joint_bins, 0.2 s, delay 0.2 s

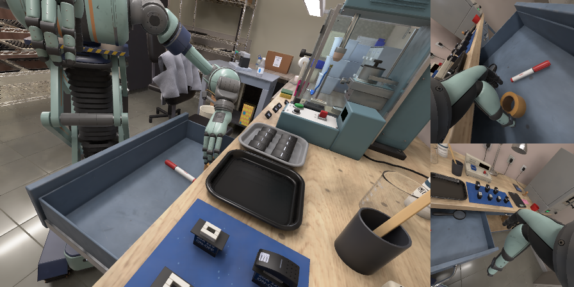R joints 104 13 -81 114 -110 102 -83, 451 47 345, 0 0 -100, 100 0 0, 96, tips 15 -12 123, 21 106 124, 4 106 125, -13 107 122. L joints -13 55 10 120 62 -63 -24, 436 382 79, 12 13 -98, -77 64 0, 87, tips 15 4 124, 21 -98 126, 4 -98 125, -12 -99 122. Torso joints 337. Camera 903 139 431, -76 40 -52, 36 92 18

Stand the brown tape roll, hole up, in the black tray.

128 128 128 128 128 128 128 255 128 128 128 128 128 128 128 128 128 128 128 128 123 124 126 122 127 137 118 232 128 128 128 128 128 128 128 128 128 128 128 128 128
